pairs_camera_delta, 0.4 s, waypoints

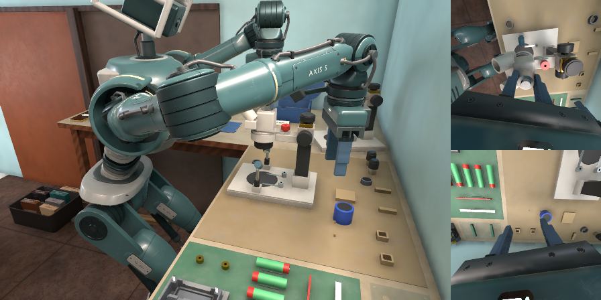R 218 23 618, 1 91 42, 5 -42 91, 58. L 110 -125 812, 3 91 41, 79 23 -57, 31. Base. Camera 472, -1 -91 -41

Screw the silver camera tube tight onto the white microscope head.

R: position x=+0 y=+0 z=+0 | L: position x=-1 y=+0 z=+0 rotation rx=+1.6 ry=+49.5 rz=+22.2 grip=-6 | base forward=+0 left=+0 turn_left=+0.0
